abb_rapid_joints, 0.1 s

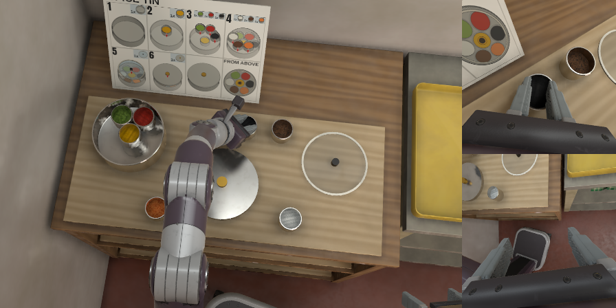R joints 39 -3 3 138 37 47 93, 311 -265 279, 30 31 -90, 41 -90 -18, 94. L joints 16 44 36 67 87 27 55, 617 239 59, 56 -32 -76, -49 -87 0, 28. Torso joints 713. Base. Camera 126 115 1423, 28 9 -96, 35 -94 1
T_ROB_R: MoveAbsJ [38.8,-3.4,2.5,137.6,36.5,47.0,92.6], vmax, fine, tool0;
T_ROB_R: g_MoveTo 94.0;
T_ROB_L: MoveAbsJ [15.8,44.3,36.4,67.0,87.2,27.5,55.5], vmax, fine, tool0;
T_ROB_L: g_MoveTo 27.7;
Set_torso [713.1];
Set_base [0.0,0.0,0.0];

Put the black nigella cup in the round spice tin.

T_ROB_R: MoveAbsJ [38.9,-3.4,2.5,137.7,36.5,47.0,92.6], vmax, fine, tool0;
T_ROB_L: MoveAbsJ [15.9,43.1,35.6,68.5,85.9,27.6,56.9], vmax, fine, tool0;
T_ROB_L: g_MoveTo 28.6;
Set_base [0.1,-0.2,0.0];
